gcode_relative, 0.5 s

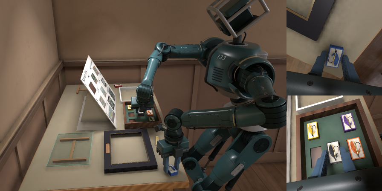R 477 -57 39, 0 -62 -78, -100 1 0, 29. L 411 388 19, 0 0 -100, -96 -28 0, 36. Base. Camera 619 1137 648, -12 -91 -40, -99 12 2

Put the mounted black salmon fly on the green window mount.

T1 G91 G1 X0.2 Y0.1 Z-7.9 A0.0 B0.0 C0.0 S0.0
